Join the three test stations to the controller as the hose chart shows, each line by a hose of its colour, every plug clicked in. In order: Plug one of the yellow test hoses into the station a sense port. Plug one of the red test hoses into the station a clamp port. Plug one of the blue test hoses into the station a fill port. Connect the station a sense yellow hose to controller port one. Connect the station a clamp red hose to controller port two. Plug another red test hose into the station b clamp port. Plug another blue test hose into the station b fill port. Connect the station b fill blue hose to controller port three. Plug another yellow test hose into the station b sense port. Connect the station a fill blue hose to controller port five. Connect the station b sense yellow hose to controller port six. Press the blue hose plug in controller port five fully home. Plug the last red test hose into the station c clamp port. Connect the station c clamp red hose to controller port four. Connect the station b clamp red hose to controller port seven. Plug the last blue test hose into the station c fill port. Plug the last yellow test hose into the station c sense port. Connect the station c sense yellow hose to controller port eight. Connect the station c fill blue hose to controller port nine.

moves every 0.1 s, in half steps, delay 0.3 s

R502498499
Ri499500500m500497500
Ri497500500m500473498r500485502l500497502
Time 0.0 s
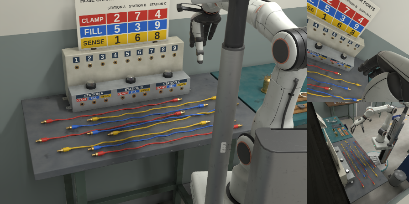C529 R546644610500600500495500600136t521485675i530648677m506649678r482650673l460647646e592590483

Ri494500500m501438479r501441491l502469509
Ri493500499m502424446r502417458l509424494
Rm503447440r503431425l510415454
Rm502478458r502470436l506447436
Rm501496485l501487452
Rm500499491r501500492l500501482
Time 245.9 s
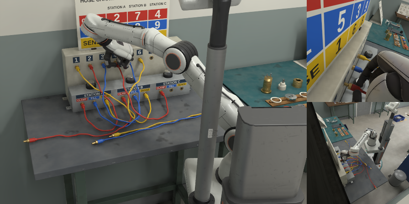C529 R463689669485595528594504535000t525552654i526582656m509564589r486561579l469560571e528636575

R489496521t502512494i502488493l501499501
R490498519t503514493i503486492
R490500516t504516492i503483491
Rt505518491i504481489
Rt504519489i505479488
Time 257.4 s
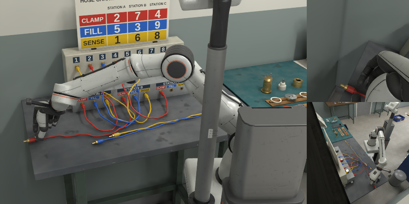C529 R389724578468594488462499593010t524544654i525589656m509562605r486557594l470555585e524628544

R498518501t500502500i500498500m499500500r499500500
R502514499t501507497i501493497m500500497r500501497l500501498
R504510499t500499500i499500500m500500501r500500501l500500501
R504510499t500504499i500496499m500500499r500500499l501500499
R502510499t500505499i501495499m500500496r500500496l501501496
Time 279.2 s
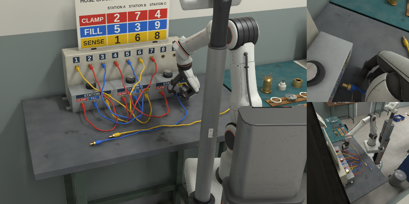C529 R531724665450586512585547524000t525552654i529581657m509564589r485561579l469560572e574607560

R498498510
hold
hold
hold
hold
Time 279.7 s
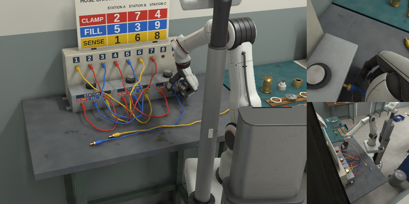C529 R530724668450586511585546524000t525552654i529581657m509564589r485561579l469560572e572608563

R498498507504494502500t502518491i500483490r500501500
R495498515505488503500t502519491
R493496519505490503500i501482489
R489494521
R487494519
R487494522
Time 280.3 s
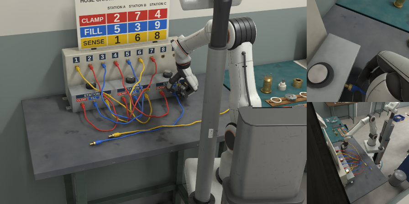C529 R529724669449585511584547529000t523552654i526581656m509564589r486561579l469560572e572608563

hold
R492494515
hold
hold
R503496500
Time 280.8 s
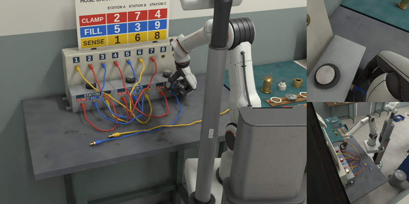C529 R528723672448585511583547530000t521553654i526582657m509564589r486561579l469560572e571609565

R508498493
R509500492500498500500
R506500495
R500498503
R497496508
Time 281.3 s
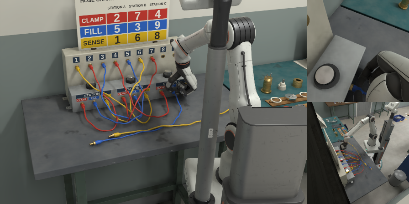C529 R528723672448584511583547531000t523553654i526581657m509564589r486561579l469560572e572609564

R498496510
hold
R500498503
R504498499t504514493i503486492
Rt501505498i501495498
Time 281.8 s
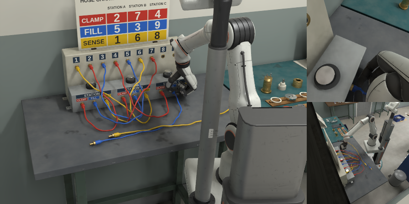C529 R528724672448585511583547531000t521553654i526581657m509564589r486561579l469560572e572609565

Rt500499500i500501500
hold
Rt500498500i499502500
Rt500498500i499503500
Rt501495500i499505500m500499502r500499502l500499502
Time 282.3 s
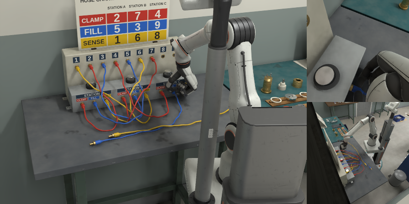C529 R528724672448585511583547531000t521551654i526582657m509564589r486561579l469560572e572609565

Rt502495500m500499508
Rm500497510r500497508l501497507
Rt502499500m500498510r500498505l502496506
Rm499500508r500496506l501498507
Rm500500503r500497505l501499505
Rm500501503l500501504
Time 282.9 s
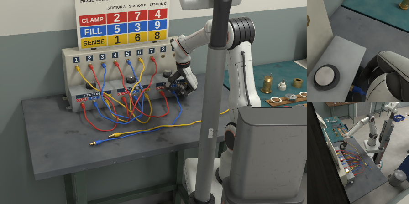C529 R529724672448585511583547531008t523546654i525588657m509562597r486559583l469558575e572609565

Rr500500503l501500503
Rr500501502
R503496497
R509488492r500501502
R517478486
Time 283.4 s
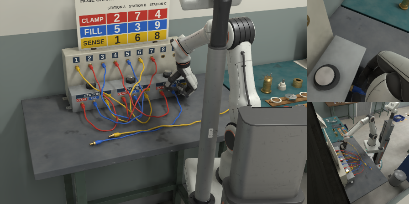C529 R529724672448585511583547531008t524545654i525588657m509562605r486555592l470556584e572609565

R531472478500504497500r500501501
R543472473500510494500
R550484472503520492500
R554496474505530488500t500499500i500501499
R557502474505534485500
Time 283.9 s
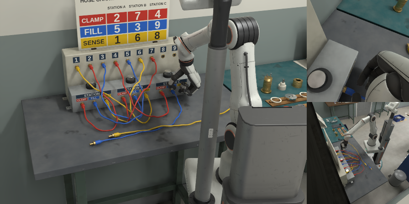C529 R533719669449585512584546529008t524546654i525588657m509562605r486557594l470555585e574607561

R558504476502534485500
R558504476502534485500
R558506478501536483500
R558506478501536483500
R557506480500534484500
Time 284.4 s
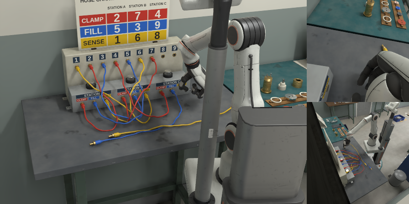C529 R549719663464589528593535506009t524545654i525589656m509562605r486557594l470555585e577605554

R555504478498534483500
R557504480495534483500t500499500i500501500
R558506481495534483500
R558506481497534484500
R557506480495536486500
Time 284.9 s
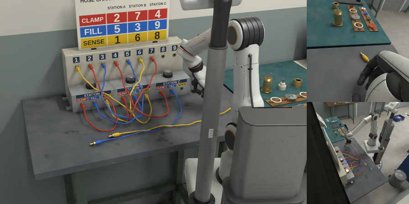C529 R565720658488593536595522476010t524545654i525589656m509562605r486557594l470555585e576606554

R558506481494534484500t500499500
R559508483494534484500
R556506483492534485500
R546504486492528488500
R535504491495520491500
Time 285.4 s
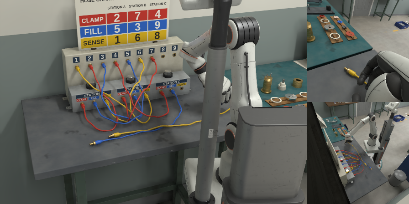C529 R582721653511594532585508447011t524544654i525590656m509562605r486557594l470555585e575607561

R519502494498512494500
R507500496
hold
hold
hold
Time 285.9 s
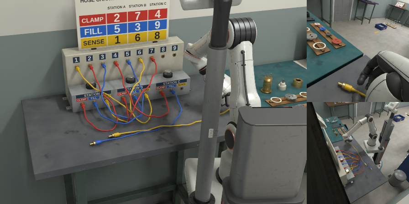C529 R592722650523594525573500432011t524543654i525590656m509562605r486557594l470555585e574610569

hold
R500500500
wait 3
R516508500500498500500t501501500i500499500
R530518501t500504499i500497499m500500498r500500498l500500498
R534526499500498500500t500501500i499500500m500500501r499500500l500501500
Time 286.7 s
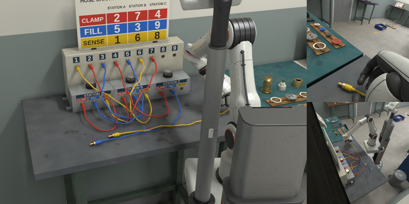C529 R591723650524594525573499432011t524543654i525590656m509562605r486557594l470555585e574610569

R528526499t500505498i500495498m500500499r500500498l500500499
R517526498500498500500t500500501i500499501m500500501r500500501l500500501
R507522499t500501500i500498500m499500500r500501500l501500500
R502514499t501506498i501493498m500500497r500501497l501500497
R499510498t500502501i500497501m500500501r500500501l500500501
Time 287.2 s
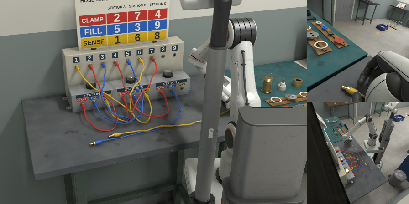C529 R598728651523594525574499433006t525547653i525587655m509562604r486557593l470556584e575611571

R499510498t500504499i501495499m500501500r500500499l500500499
R502510499t500506498i501494497m500500496r500501496l500501497
R502506499t500505498i501495497m500500495r500500496l501501496
Ri501495498m500500495r500500496l501501496
R503504497t500506499i501494498m500500496r500501496l501501497
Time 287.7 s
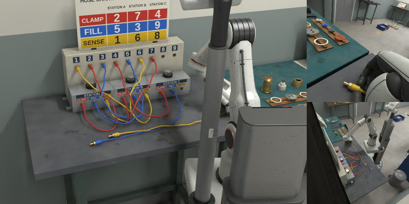C529 R598732651523594525575499434001t525550653i526583656m509562604r486557592l470556583e575612573

Rt501511496i502489495m500500496r500501496l500501497
Rt501514494i502486493m500500496r500501496l500501497
Rt501515494m500500496r499501496l500501497
Rt501515494i503486493m500500496r499501496l500501497
Rm500501497r499501497l500501497
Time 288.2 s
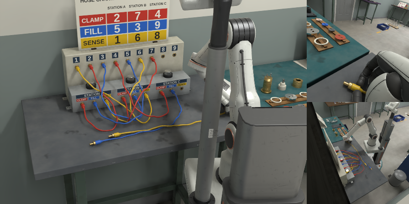C529 R598733651523594525575499434000t525551653i526582655m509562595r486558585l470558577e575612573

Rm500502498r500502498
hold
hold
R503500497
R503494497
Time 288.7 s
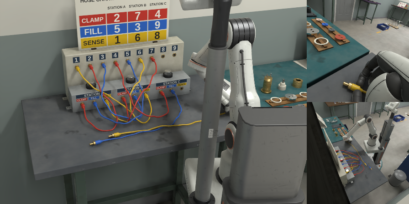C529 R598733651523594525575499434000t525552652i527582655m509564590r486560580l469559572e575612573

R503482497
R502468499
R496454495504494502500
R486446491504488505500
R474446483507478508500
R464452481506472510500
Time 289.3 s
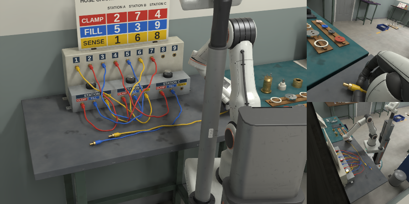C529 R598729651523594525575499434000t524552653i527582655m509564590r486560580l469559572e575611571

R459458483508468512500
R457464490506468513500
R450478501505468514500t504515493m500500499
R447492512505468514500
R444498517503468516500
